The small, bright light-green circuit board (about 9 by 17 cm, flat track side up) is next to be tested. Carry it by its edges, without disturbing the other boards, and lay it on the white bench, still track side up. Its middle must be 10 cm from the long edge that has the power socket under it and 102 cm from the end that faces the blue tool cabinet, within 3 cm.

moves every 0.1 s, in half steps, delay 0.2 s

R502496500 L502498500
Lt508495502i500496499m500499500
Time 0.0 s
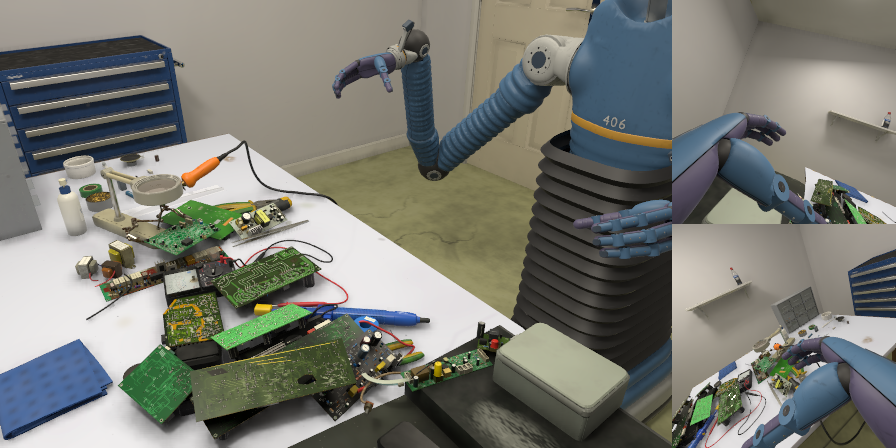C529 R515589592475539411404502527116t515473639i523611642m506611642r489611637e580678679 L589597416404523514522539589116t515527639i523389642m506389642r489389637e713694454

Lt539472504i501482493m500490500r500495499
R504496499 L504496499t567433490i502471487m499467495r498480496
Lt560401465i503461475m499459490r495466489
Lt514392447i502476483m498459481r493461480
Lt480423457i501488490m499474483r495476484
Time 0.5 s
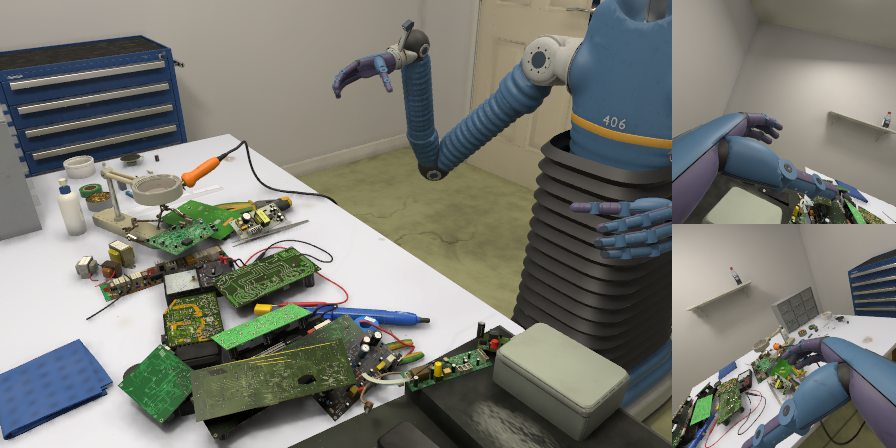C529 R515589592476539411404502527116t515473639i523611642m506611642r489611637e580678679 L589597416404523514522539589109t559496641i524370635m506374642r489380636e713694454

Li501492492m499486487r498488489
Lt487489495m500494493r499494493
Lt491495498
Rt508505502i500504499m500501500
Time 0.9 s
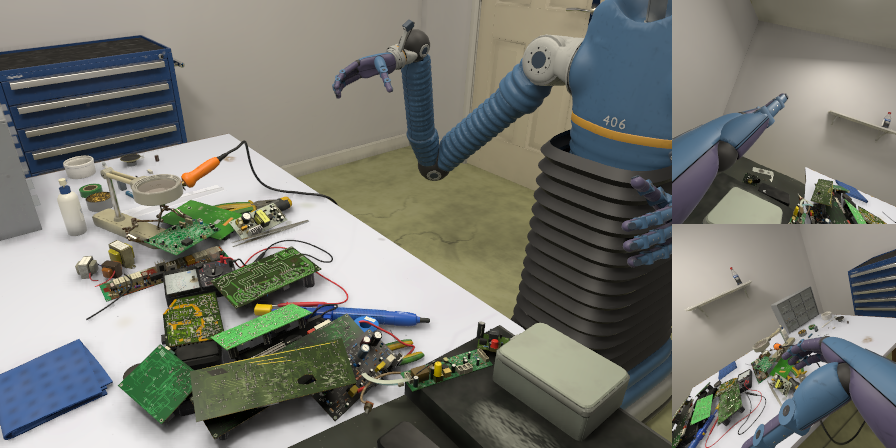C529 R515589592476539411404502527116t515473639i523611642m506611642r489611637e580678679 L589597416404523514522539589033t571385586i527343616m504331621r482342617e713694454

Rt539529504i501518493m500510500r500505499 Lr500499500
Rt567567490i502529487m499533495r498520496
Rt560599465i503539475m499541490r495534489
Rt514608447i502524483m498540481r493539480
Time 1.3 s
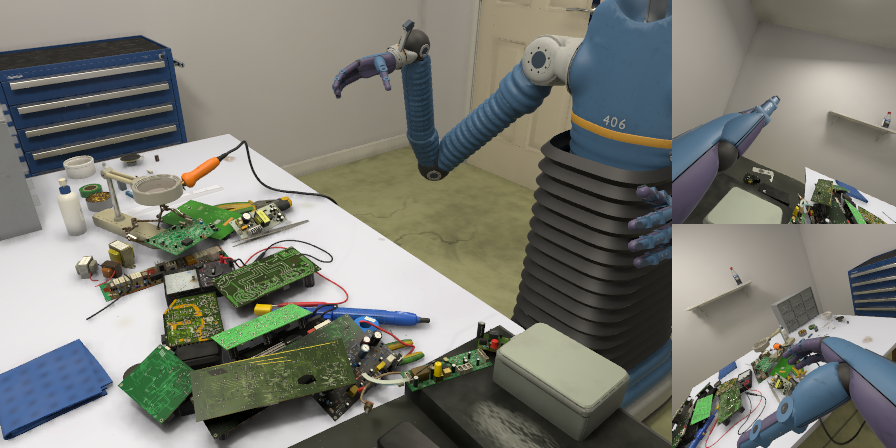C529 R515589592476539411404502527116t530482642i523618640m506614642r489613637e580678679 L589597416404523514522539589032t562380584i527339611m504328617r482337612e713694454

Rt480577457i501512490m499525483r495524484
Ri501508492m499515487r498512489
Rt486512495m500507493r499506493
Rt492505498
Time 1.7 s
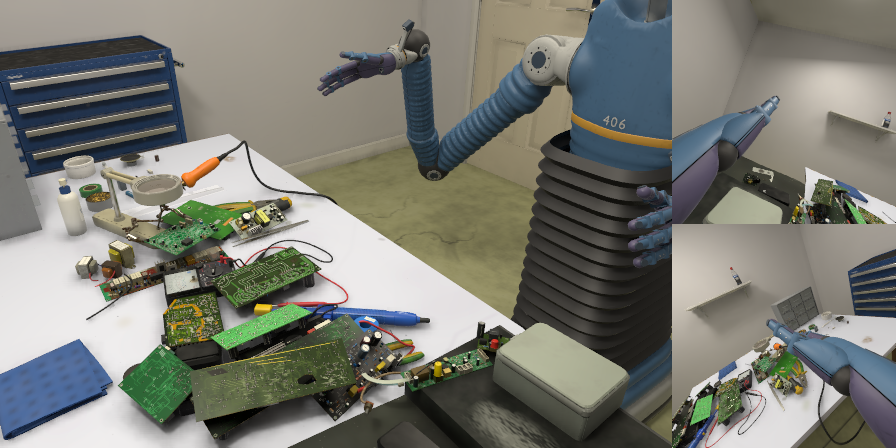C529 R515589592476539411404502527038t580606590i526654618m504665624r483657619e580678679 L589597416404523514522539589032t561380584i527339611m504328617r482337612e713694454

R500496490 L495498503502500498500
R496498477499498496500r500501500 L482498509503498496500
R490500455498498491500 L466498516505498493500
R486502436498498487500 L451500523510496490500
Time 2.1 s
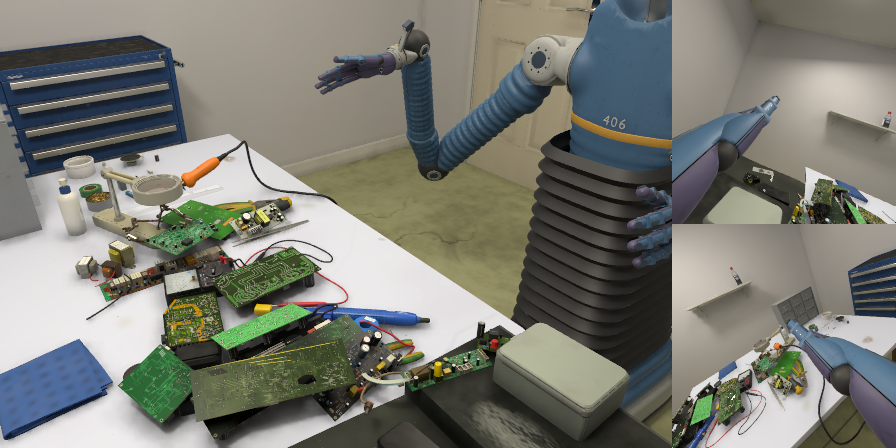C529 R515589591476539411404502527032t564619584i527661611m504672617r482662612e580678679 L589597417404523514522538590032t561380584i527339611m504328617r482337612e712694454

R481504419499496485500 L437500530513496488500
R479504410497496483500 L424502536513496484500
R478504406497496483500 L419500537516494483500
R476504406497496483500 L417500537516494483500
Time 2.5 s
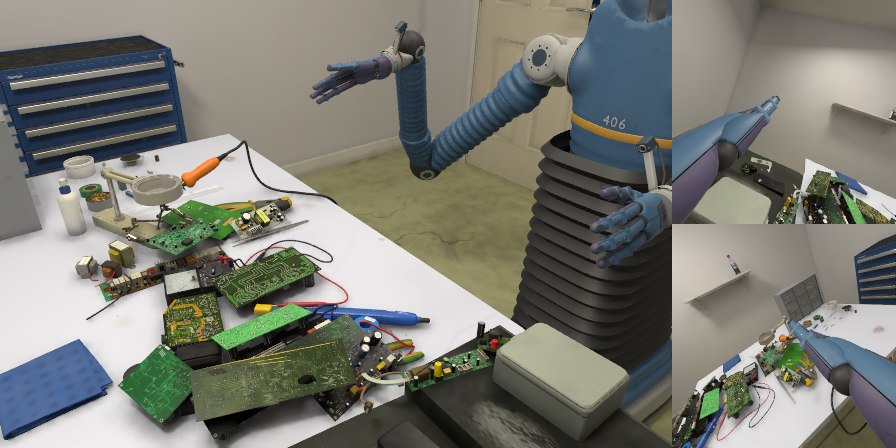C529 R512590578481540410404511525032t563620584i527661611m504672617r482663612e571675673 L578598422405529513522531593032t561380584i527339611m504328617r482337612e698694455

R476504404497496483500 L417500537514494482500e400472509
R476504404495496483500 L417500537514494482500e411464497
R476504406497496483500 L415500536516494483500e430454472
R474506405498496481500 L416500534516496483500e435448467
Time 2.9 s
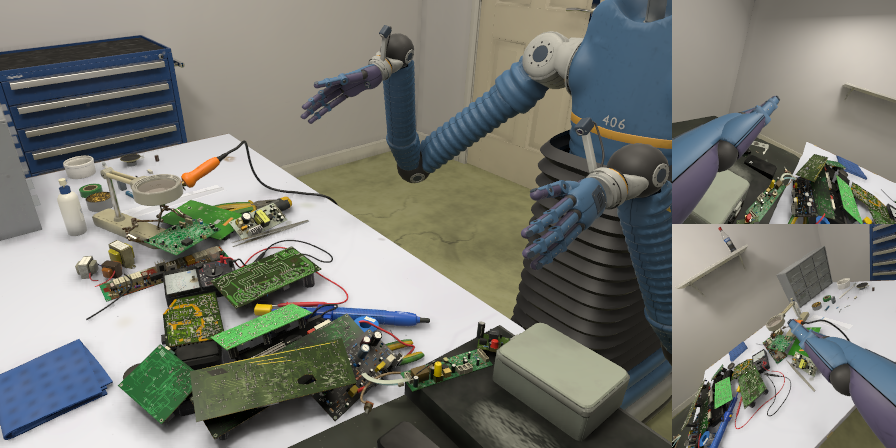C529 R506592557489540409405525522032t563620584i527661611m504672617r482663612e559671659 L559599430409539513521517596032t562380584i527339611m504328617r482337612e675689457

R474504403498496481500 L416498532514496482500e438442461
R474506405497496483500 L416500532514494482500e436442471
R472506407495496483500 L417502530515494485500e439438470
R470506406495496483500 L414502532515496485500e442430462
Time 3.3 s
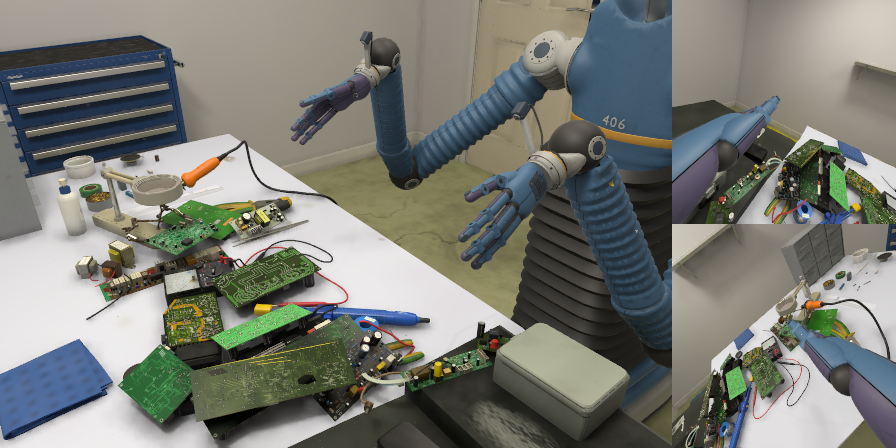C529 R500594536498539408409538518032t563620584i527661611m504672617r482663612e551668641 L540601438414549515519503598032t562380584i527339611m504328617r482337612e659678451

R470508404497496483500 L415502530516496483500e441426466
R470508404497496483500 L415500530516494483500e440422474
R470508406497498483500 L415500530513494484500e442420474
R470510406497498483500 L415504528513496484500e447412469
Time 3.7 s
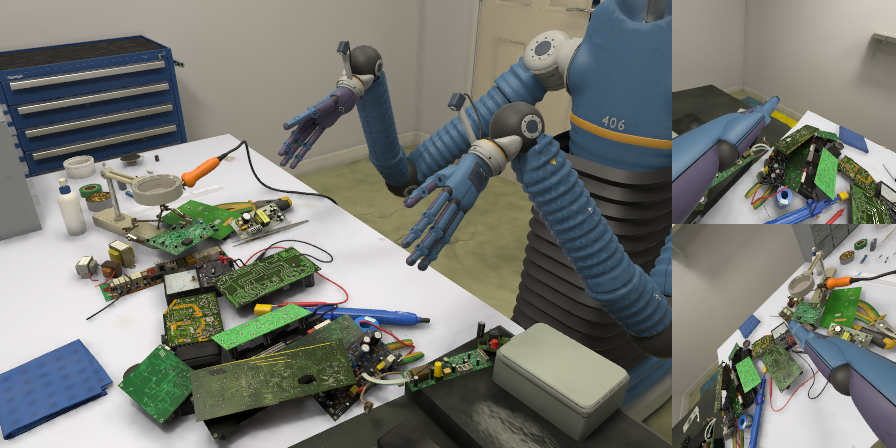C529 R493597515507536407415551513032t563620584i527661611m504672617r482663612e547666623 L521603445420558518514489598032t562380584i527339611m504328617r482337612e646663444

R468510406497498483500 L413504526515496485500e445412481
R468508404497496483500 L413502526515496485500e443406487
R468510406495496483500 L413506528515496485500e445400487
R468512406495498483500 L414508524515494485500e447394492
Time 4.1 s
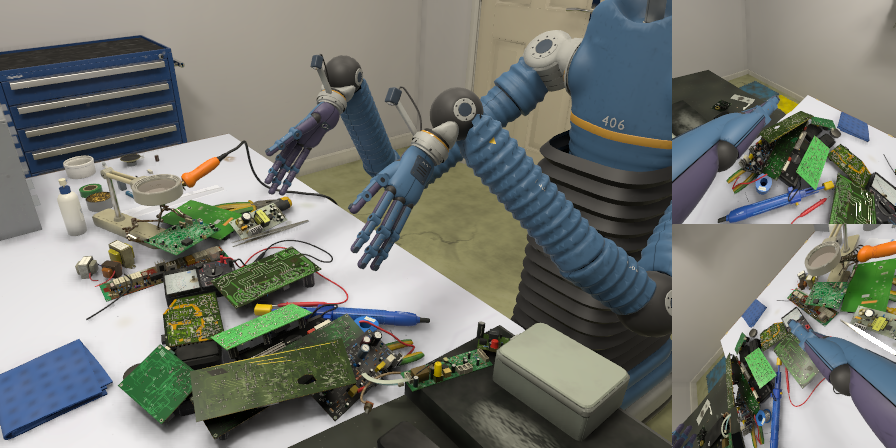C529 R486599494514532406422562510032t563620584i527661611m504672617r482663612e545661605 L502605451427565521508477597032t562380584i527339611m504328617r482337612e633644439

R468516406497498483500 L416514522513494484500e446402506
R469522408497498483500e490462449 L418520521513496486500e441430531
R472534413497498485500e486466467 L423536519513498488500e443464552
R475546420498500489500e485468481 L431550519510498492500
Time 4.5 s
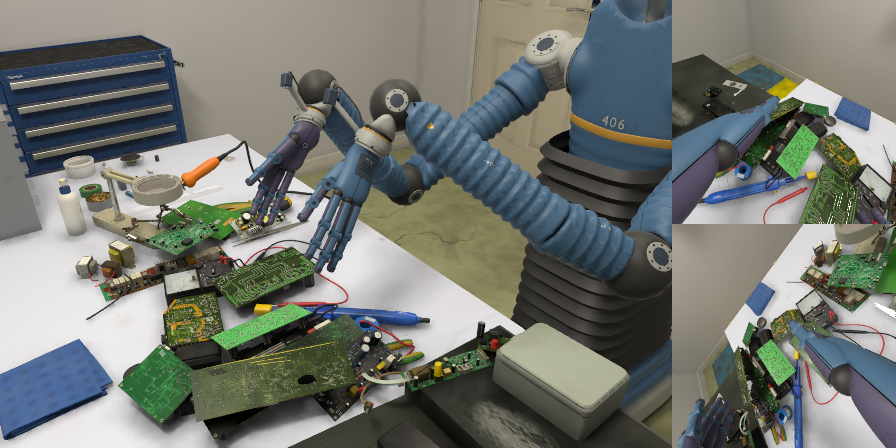C529 R479603473522527406431572505032t563620584i527661611m504672617r482663612e545655589 L483608457435571526500466594032t562380584i527339611m504328617r482337612e622622437

R483558429499500494500e490480488 L448558514505498495500
R491562443e500494492 L466558506
R500558461e497500504 L484552499
R502544478500502500500e496500511 L495536497
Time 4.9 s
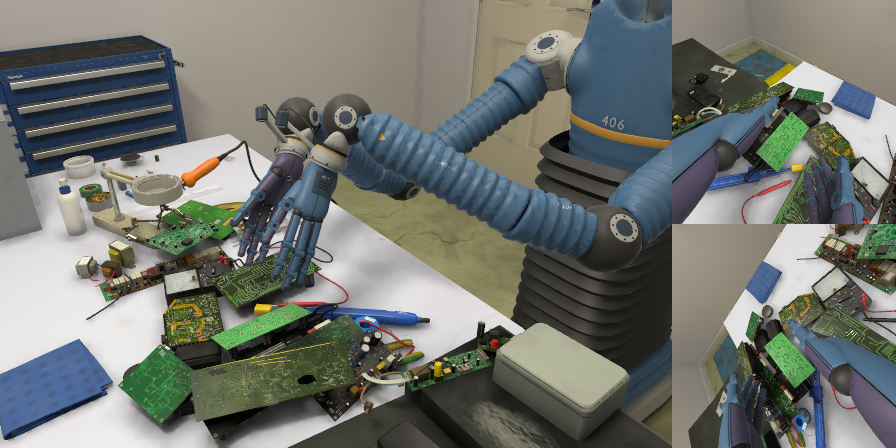C529 R474613455526524407438578503032t563620584i527661611m504672617r482663612e542648584 L468619461440574530496460591032t562380584i527339611m504328617r482337612e612617447

R502526492 L500522500
hold
hold
hold
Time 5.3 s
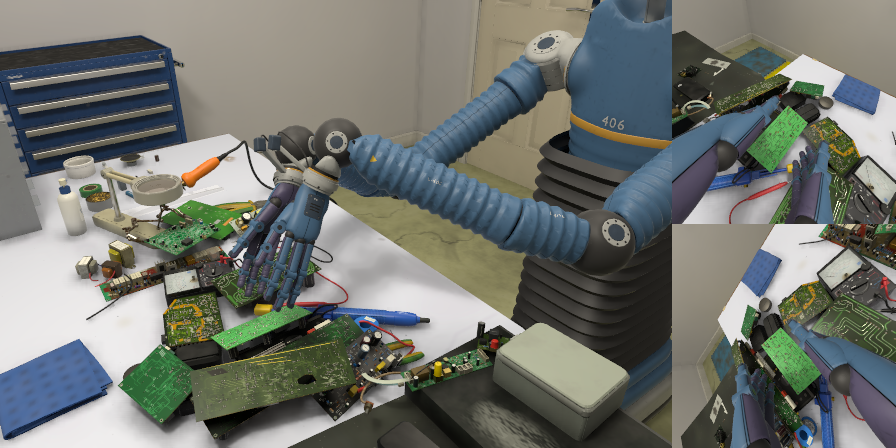C529 R473624449526524406438579503032t563620584i527661611m504672617r482663612e541649586 L465628461440574530496460591032t562380584i527339611m504328617r482337612e612621449

hold
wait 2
R504494499 L504492499
R506492499 L506492499
hold
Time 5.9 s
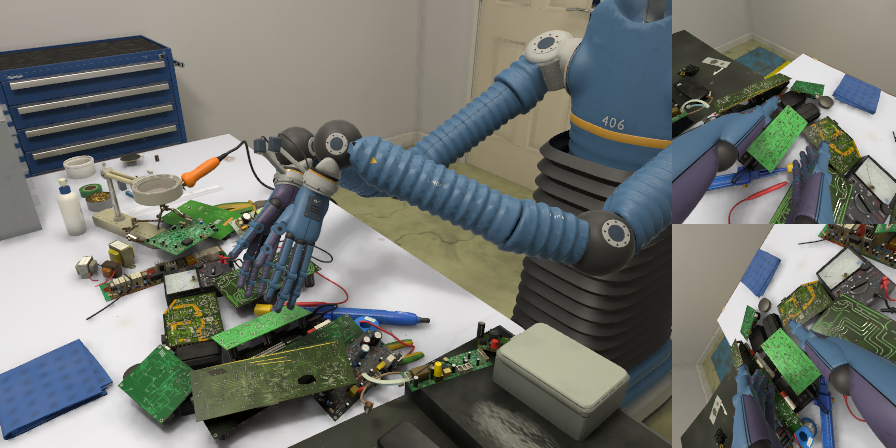C529 R473624449526524406438578503032t563620584i527661611m504672617r482663612e542649586 L465628461440574530496460591032t562380584i527339611m504328617r482337612e612621449

hold
hold
R500508492 L497508495
R499518485 L493520493
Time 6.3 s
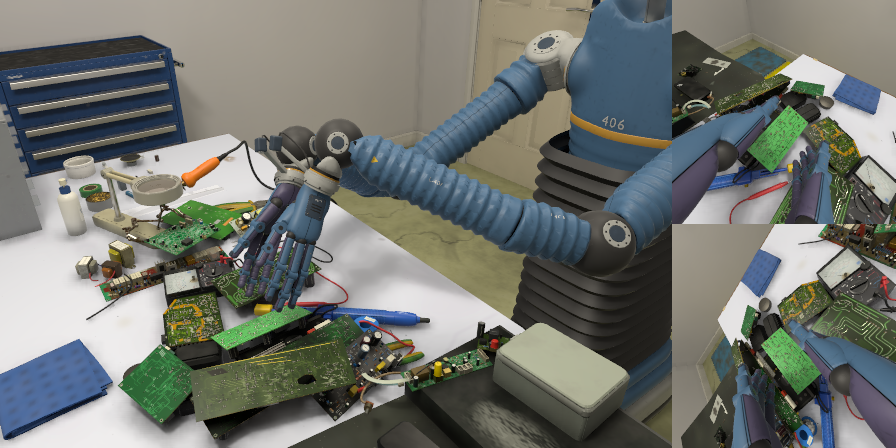C529 R474623449526524406438578503032t563620584i527661611m504672617r482663612e542649586 L465628461440574530496460591032t562380584i527339611m504328617r482337612e612621449

R500528478 L491532492
R501528476500502500500 L491534492
R502526478e504498491 L496532491
R505520483e496494499 L497524493
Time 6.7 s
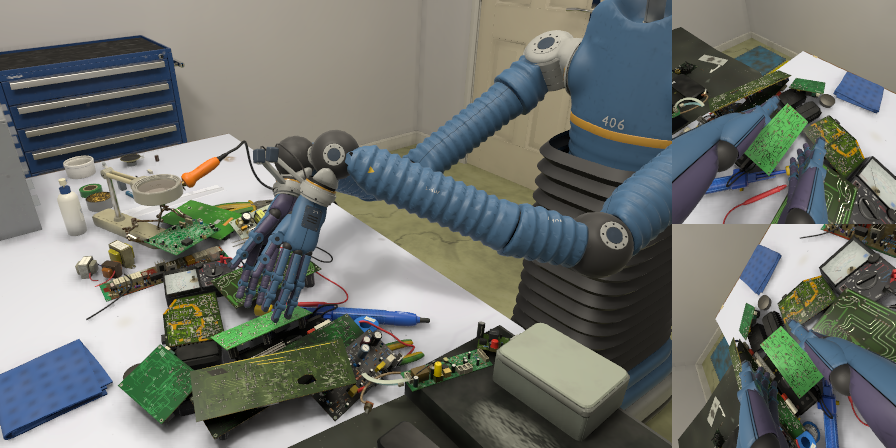C529 R473629446526524406438579503032t563620584i527661611m504672617r482663612e543649584 L463634459440574530496460591032t562380584i527339611m504328617r482337612e612622450

R505514487e494492501 L499520494
R507514487e494492499 L499518496
R504506489 L498512498
R506500491 L497504504
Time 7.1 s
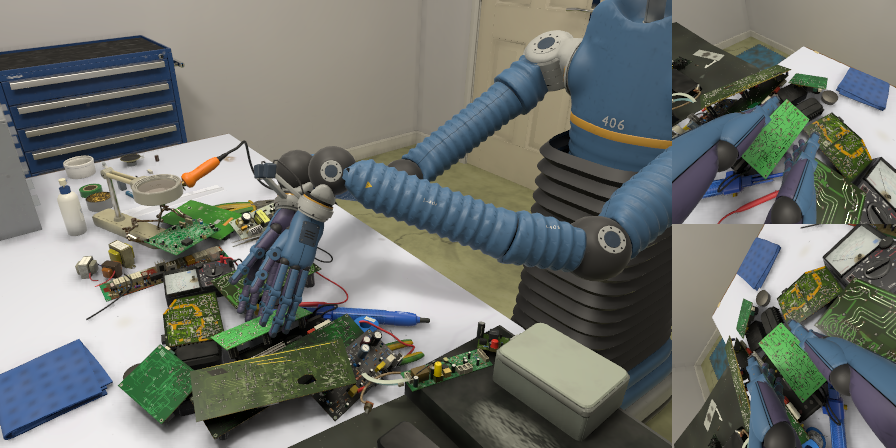C529 R473634442525524406438579503032t563620584i527661611m504672617r482663612e542649584 L462640458440574530496460591032t562380584i527339611m504328617r482337612e612625451

R508494491 L498500508
R508492491 L498498508
L499498504
R504494499 L502496502m500500501r500499499
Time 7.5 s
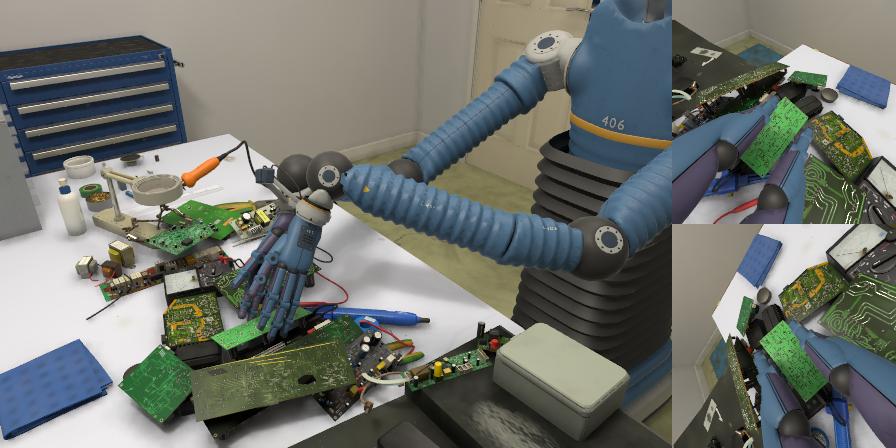C529 R474634440525524406438579504032t563620584i527661611m504672617r482663612e542648583 L461642459440574530496460591032t562380584i527339611m504328617r482337612e612625452

R504486499r500499500 L502486500
R504476499 L502476500r500499499
R504468499m500499501 L502468500r500500499
R504464499m500499502 L504464501r500502502e492480500
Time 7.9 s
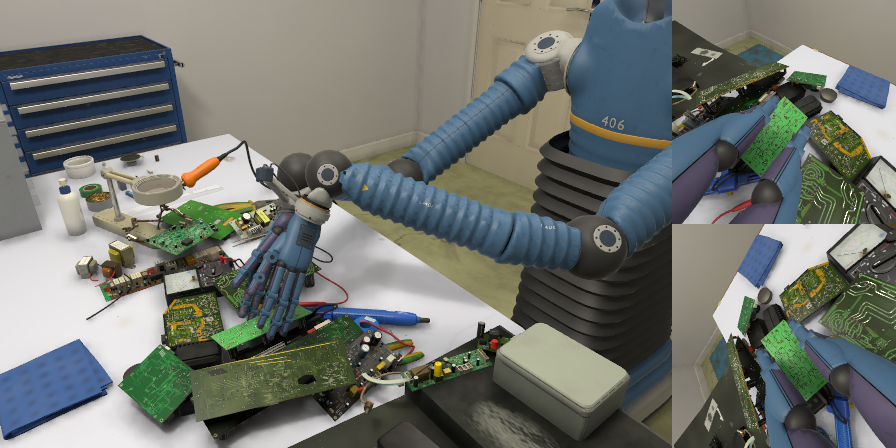C529 R474633440525524406438579504032t563620584i527661611m504673616r482663612e542648583 L461641459440574529496460592032t562380584i527339611m504327617r482335611e611625453

R504454499r500499502 L504454501r500505505e490474498
R504444499r500499502 L502446500r501505505
R504448499m500497504 L502450500r501499498
R505458497m500496504 L502462502r501497495
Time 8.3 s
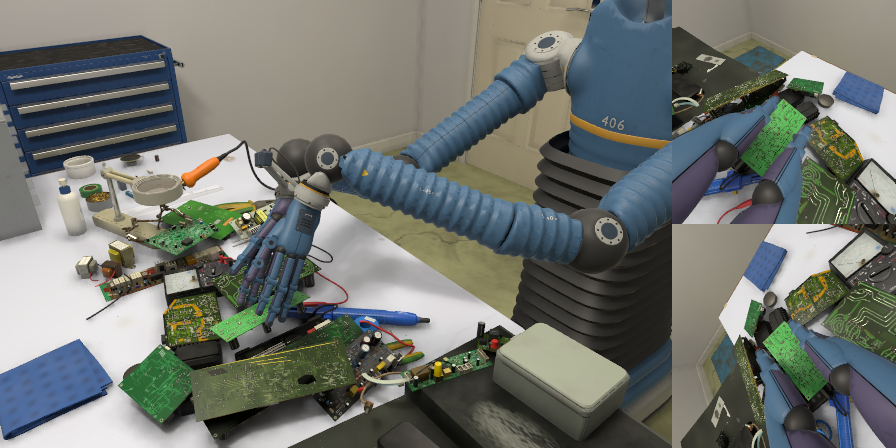C529 R474625440525524406438578504033t562620584i527661611m504675615r482664610e541645582 L461633459440574529495460592032t562380584i527339611m504327618r481339615e610621452

R505478497r500497504 L502480502r501497494
Rr500497504 Lr501498495
Lm500499498r501502500
Rm501498502r500499501 Lm500499498r500499497
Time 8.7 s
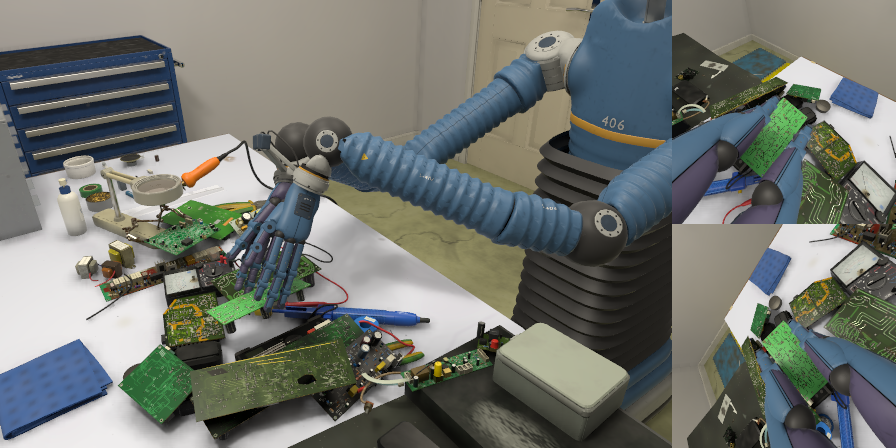C529 R474619440525524406438578504031t562620584i527661611m504672617r482663612e539641580 L461627459440574529495460592032t562380584i527339611m504327617r482337612e609617452

Rr500498502 Lm500501500r500497495
Rm501499501r500498501 L502494500m500502503r500496495
Rr500499500 Lr500499501
Rr501501499 Lm500504504r499500502
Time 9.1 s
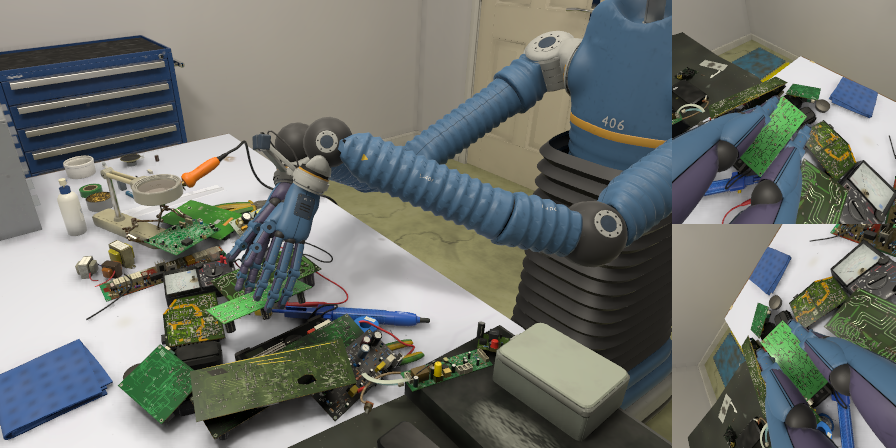C529 R474619440525524406438579504031t562620584i527661611m504671619r481661614e539641580 L461627459440574529496460592033t562380584i527339611m504325614r482335607e609617452

Rr501500500 Lm500504504r500503505
Rr501500500 Lr500503505
Rm500499502 L504496501
R511496506 L510494510502500502500
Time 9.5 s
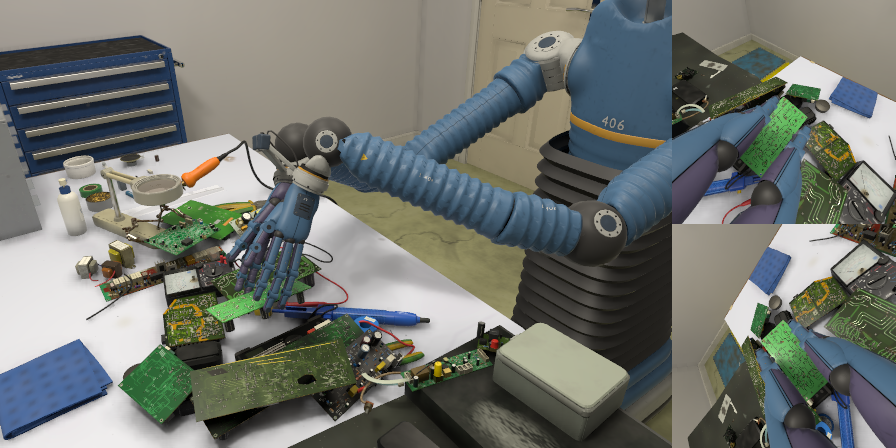C529 R474619440525524406438579504031t562620584i527661611m505672617r482662613e539641580 L461627459440574529496460592032t562380584i527339611m504327616r482335610e609617452

R519496516504500503500 L518494520504500503500m500503503r500501501
R531494531507500505500m500498502r500499501e497508528 L528492532507502504500r500502501
R541494541509498506500m500499501e494512540 L538490544511502506500m501503503
R550496555511498506500 L548490558513502509500m501503504
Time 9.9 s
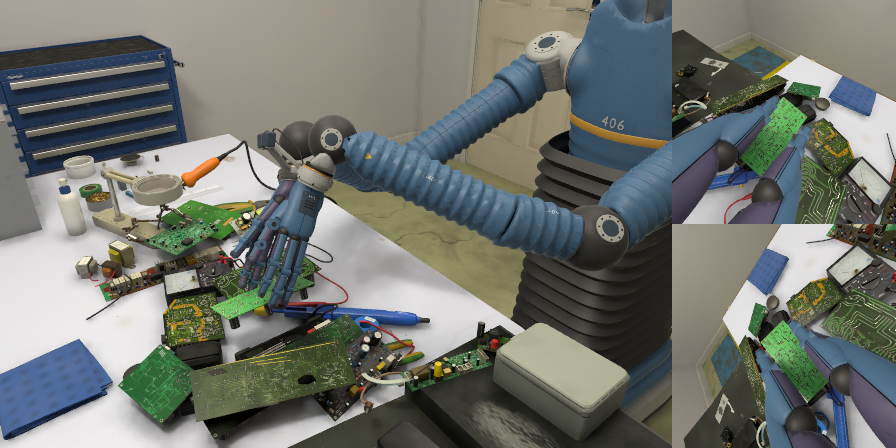C529 R476619442524526407437578506032t562620584i527661611m504673617r482663612e539643582 L463626462439573531496458591032t562380584i527339611m504328617r482337612e610619451

R559498563513500507500m500498502r500499502 L556492568515502507500m501504504e525552495
R562496567515500509500 L559488571515502507500m500503504e525548497
R562496567515498509500r500499502 L559488571516502509500e526550501
R562498567515498509500 L559490573516502509500r500501501e525554507
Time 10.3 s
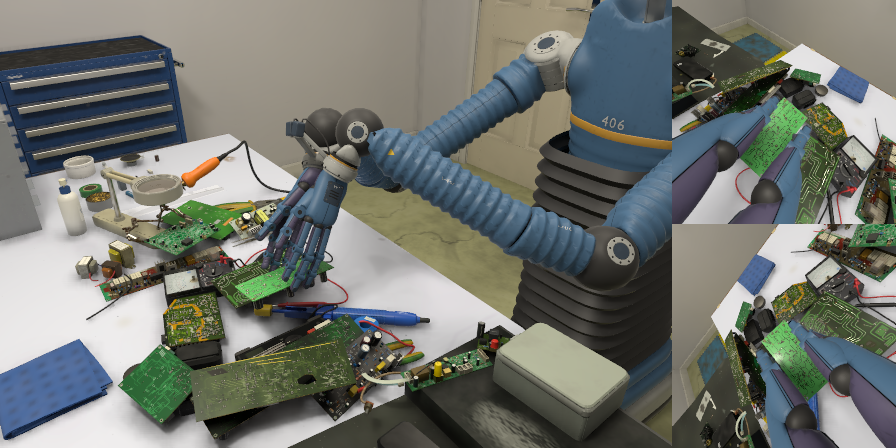C529 R487619455522536409433573513032t562620584i527661611m504673617r482663612e538647593 L473624475435566537499450587031t562380584i527339611m505329618r482338612e615629449

R563500565515498507500m500498502r500499501 L561490573516502509500m500502503e525542499
R562500567515498507500m500498503r501500500 L561490571517502507500r500501502e528526483
R562498567515498509500 L561490571515504507500m500502502e527528489
R564500568515498509500r501499501 L559490571515504509500m500504504r500501501e524540505
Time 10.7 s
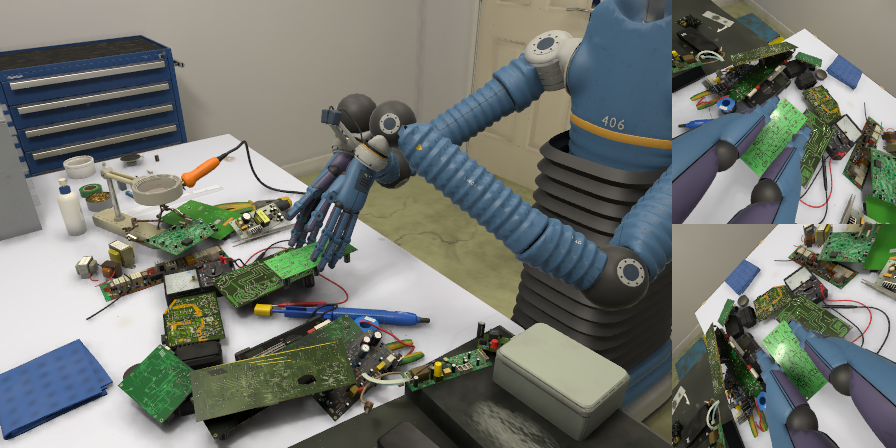C529 R500620470518547414429567521032t562620584i527661611m504673617r481663612e537649606 L486622491431557544503441581032t562380584i527339611m504327618r482338612e621639448

R562502567515498507500m501498502r500499501 L559492573516502509500m500503503r501500500e521548516
R562504567515498507500m501497503 L559494571517502507500m500502502e520550520
R562506567515498507500r500498502 L561498571515504507500e522552523
R560514569513498507500 L559506571513504509500r500500501e524552523
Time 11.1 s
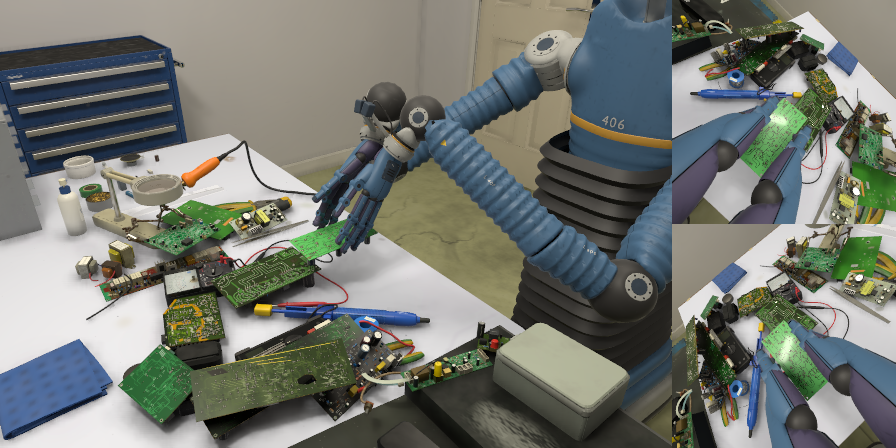C529 R512621485515557419425560528032t562620584i527661611m504673617r482664611e536650617 L499620506428547550507433574032t562380584i527339611m504328618r482337612e627646448

R556526568511498504500 L555518572511502506500e524552525
R546544556 L543540560507502504500m500503503r499500500e526550523
R531558539502498500500 L528556542r500504504e531548518
R520558522m500497503 L517556526r501506506e530538512
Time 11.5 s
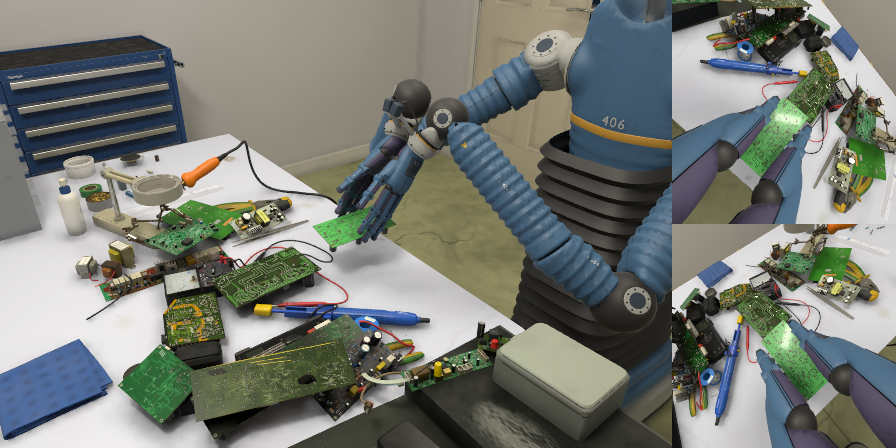C529 R524627500512564424422554533032t562620584i527661611m504672617r482663612e537652629 L511623521426540554511428568032t562380584i527339611m504327617r482336611e631656452

R512548511 L509546514r500501500e525530507
R509534504 L504534509r500499498e519522506
R506524499r500497503 L501524504r501498496e513516505
R504518499r500497504 L500516502m501501501e512512502
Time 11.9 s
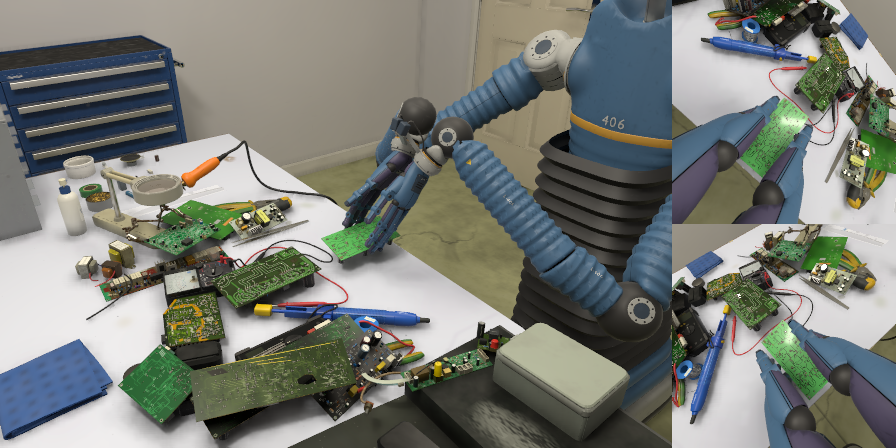C529 R527638505511565425422553533032t562620584i527661611m505673616r482664611e542657639 L514634526426540555511427568031t562380584i527339611m504329619r481339615e637664455

R505518497m500496505 L500516502m501501501r501499497e510512502
R505510497 L500510502m501500501r501499496
R505504497m499496505r500497504
Lm500501501r500502499
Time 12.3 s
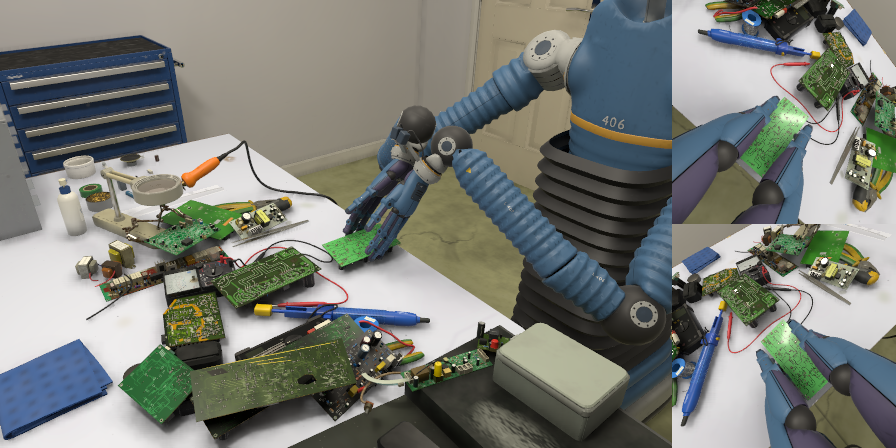C529 R527642506512565425422553533032t562620584i527661611m505673617r482664611e544659642 L514639526426540555511427568031t562380584i527339611m505329618r482338613e639667455

Rr500499501 Lm499501501r499500498
Rr501496503 Lr499495495
R502496502m500498502 L505498495m499503503r499494495
R496494509r500499500 L511498488r500500502
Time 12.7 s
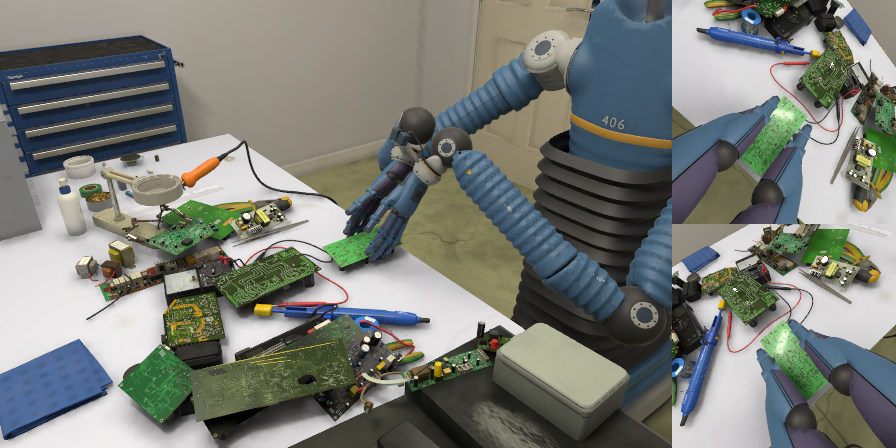C529 R527643506512564424422553533031t562620584i527661611m504671619r482662614e544660642 L514639526426539555512427568033t562380584i527339611m505326616r482337609e640667455

R491490516r500502498 L514496480m499503504r500505507
R488486522m500502498r500503497 L517492477m499500500
R487468526m500503497r500502498 L519474475m500499499
R485448526 L520452473e500482478
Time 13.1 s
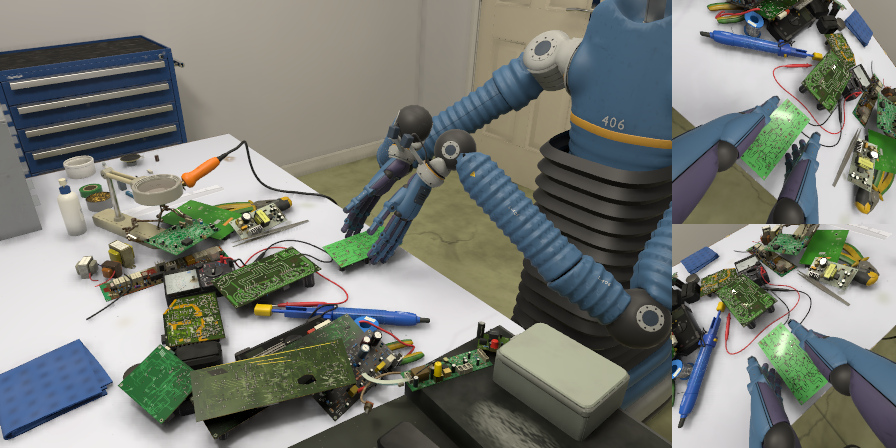C529 R526642508512564424422554533030t562620584i527661611m504670621r482661614e544659644 L516639523426539555512427568031t562380584i527339611m504329619r482336611e641668454

R485430526r500501499 L520432471e491470476
R482420527 L520420471e484466477
R484422527e470452508 L519422475e482466480
R485428524e465434524 L517428475e483470482
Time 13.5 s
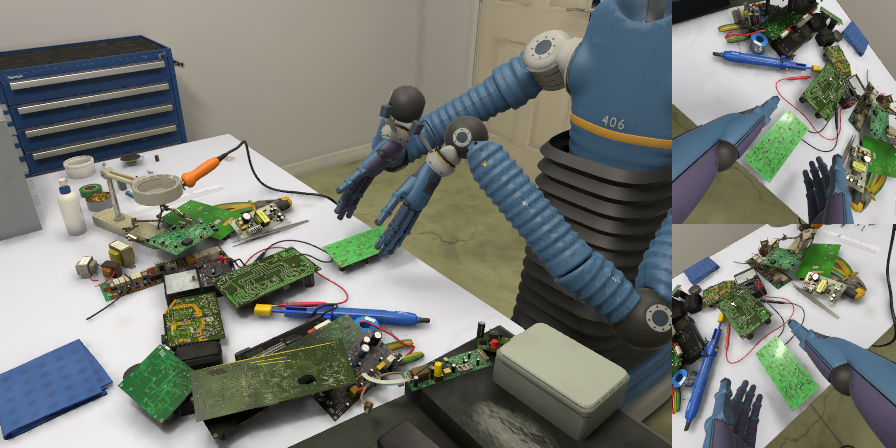C529 R522630514512564424422554533031t562620584i527661611m504672618r482662612e542654646 L519628517426539555512427567032t562380584i527339611m504328618r482337612e642664449

R490444518e471442523 L516446481e488478487
R493460513e486468511 L511460486e494484491
R498478508 L505480493
L503488496
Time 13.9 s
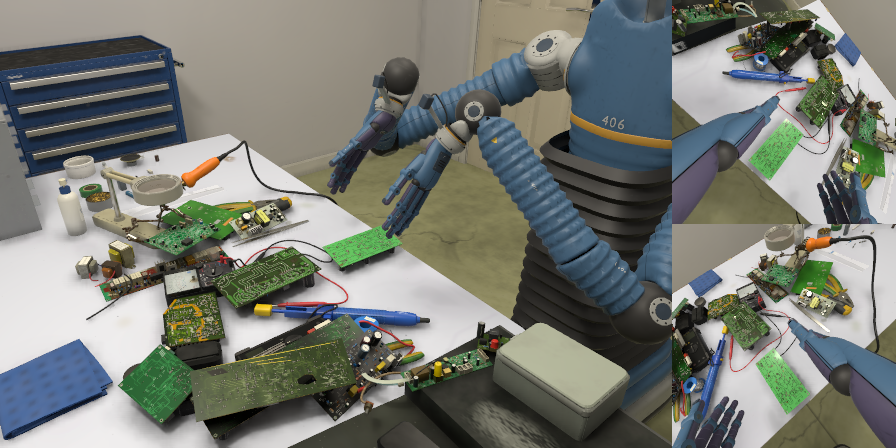C529 R519617519512564424422554533032t562620584i527661611m504672618r482663612e535642650 L523615513426539555512427567032t562380584i527339611m504328618r482337612e638657445

hold
R502496498
hold
hold
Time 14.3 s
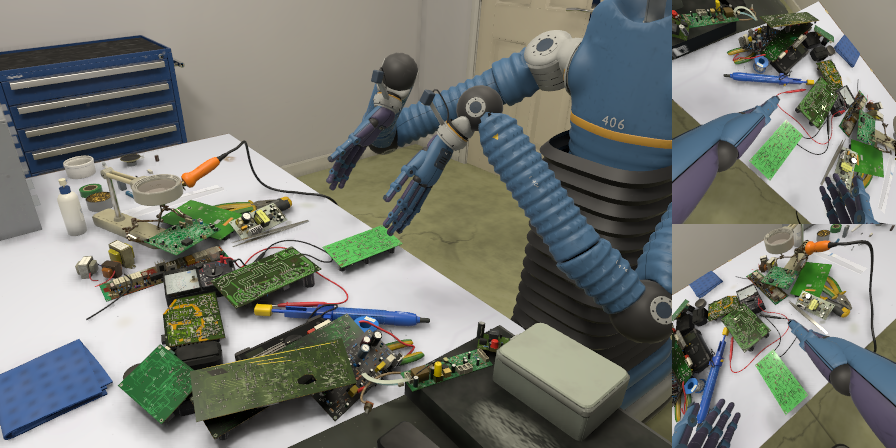C529 R518616519512564424422554533032t562620584i527661611m504672618r482663612e534641650 L523614512426539555512427567032t562380584i527339611m504328618r482337612e638656445

hold
hold
hold
hold
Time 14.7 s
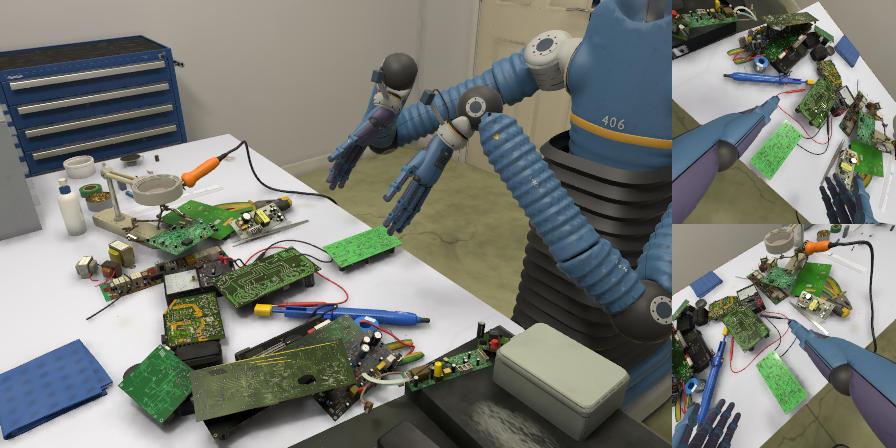C529 R518616519512564424422554533032t562620584i527661611m504672618r482663612e534641650 L523614512426539555512427567032t562380584i527339611m504328618r482337612e638656445

hold
hold
hold
hold
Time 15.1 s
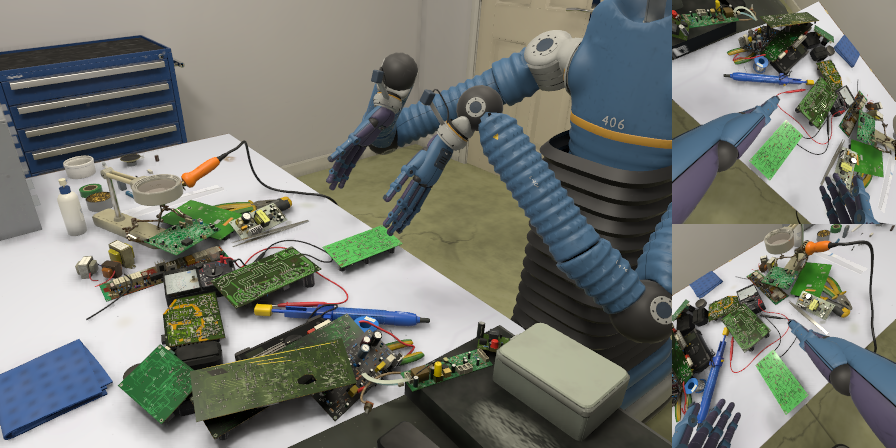C529 R518616519512564424422554533032t562620584i527661611m504672618r482663612e534641650 L523614512426539555512427567032t562380584i527339611m504328618r482337612e638656445

done
